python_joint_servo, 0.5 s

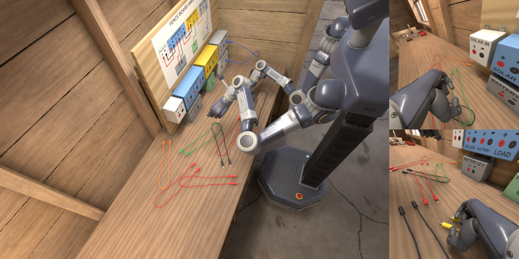R joints -53 27 77 93 21 -99 -42, 434 -70 24, -29 42 -86, 83 55 0, 10, tips 17 29 106, 17 65 108, 7 44 74, -10 40 66, -21 40 59. L joints 35 67 -79 100 23 -109 129, 555 200 180, 41 -12 -90, -29 -96 0, 11, tips 17 -29 106, 18 -66 108, 6 -44 74, -10 -40 66, -21 -39 60. Torso joints 634. Base. Camera 201 833 1047, 37 -46 -81, -88 -44 -16
right.servo_j([-0.923, 0.473, 1.341, 1.617, 0.359, -1.728, -0.736])
right.gripper.move(0.010)
right.move_thumb(0.017, 0.029, 0.106)
right.move_index(0.017, 0.065, 0.108)
right.move_middle(0.007, 0.044, 0.074)
right.move_ring(-0.010, 0.040, 0.066)
right.move_little(-0.021, 0.040, 0.059)
left.servo_j([0.605, 1.167, -1.386, 1.749, 0.394, -1.911, 2.247])
left.gripper.move(0.011)
left.move_thumb(0.017, -0.029, 0.106)
left.move_index(0.018, -0.066, 0.108)
left.move_middle(0.006, -0.044, 0.074)
left.move_ring(-0.010, -0.040, 0.066)
left.move_little(-0.021, -0.039, 0.060)
torso.move(0.634)
base.move(0.000, 0.000, 0.000)

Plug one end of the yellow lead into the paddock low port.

right.servo_j([-0.997, 0.413, 1.388, 1.596, 0.417, -1.671, -0.753])
right.gripper.move(0.011)
right.move_index(0.017, 0.065, 0.107)
right.move_ring(-0.010, 0.040, 0.065)
left.servo_j([0.605, 1.167, -1.386, 1.749, 0.394, -1.910, 2.247])
left.move_ring(-0.010, -0.040, 0.065)
